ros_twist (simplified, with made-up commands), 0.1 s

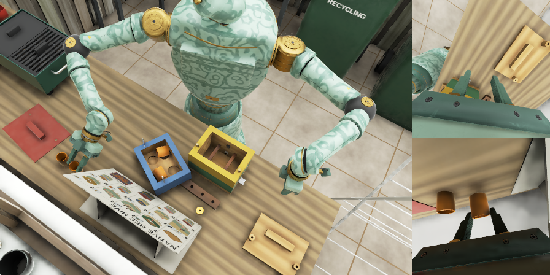R 598 -430 75, 71 -34 -62, 43 90 0, 39. L 524 330 183, -1 1 -100, 100 -5 -1, 46. Base. Camera 940 78 1175, -47 -5 -88, -22 97 7

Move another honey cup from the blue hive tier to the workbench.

right_twist: {linear: {x: 0.000, y: -0.003, z: -0.018}, angular: {x: 0.08, y: -0.03, z: -0.06}}
right_gripper: {position: 0.036}
left_twist: {linear: {x: 0.000, y: 0.000, z: 0.000}, angular: {x: 0.00, y: 0.00, z: 0.00}}
left_gripper: {position: 0.046}
cmd_vel: {linear: {x: 0.000, y: 0.000}, angular: {z: 0.00}}
